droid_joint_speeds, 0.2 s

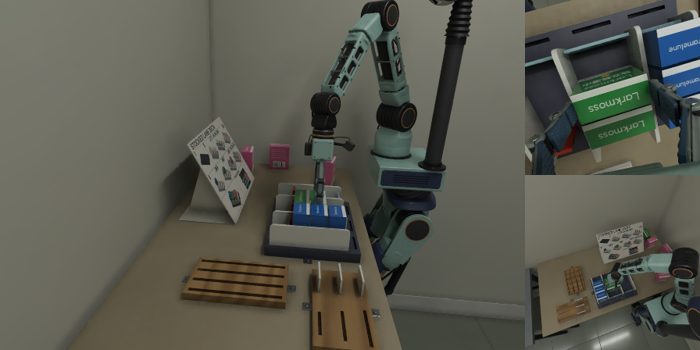R joints -38 20 10 120 2 34 46, 307 335 104, 1 13 -99, 0 99 13, 107. Torso joints 393. Base. Camera 365 1412 570, 10 -93 -35, -99 -11 2

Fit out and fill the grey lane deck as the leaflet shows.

[0.00, 0.03, 0.00, 0.00, 0.00, -0.03, 0.00, 0.26, 0.000, 0.000, 0.000, 0.00]
